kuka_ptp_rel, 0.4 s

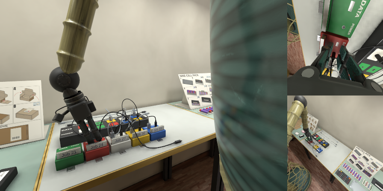R joints 118 -8 20 106 130 36 -4, 615 -53 845, -11 -28 -95, 94 -35 -1, 23. Torso joints 755. Base. Camera 153 178 1096, 65 -74 -20, -75 -66 -2

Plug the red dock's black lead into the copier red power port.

PTP_REL {A1 1.59, A2 0.71, A3 0.72, A4 1.20, A5 -0.10, A6 0.37, A7 -0.17}
GRIP(29.8)
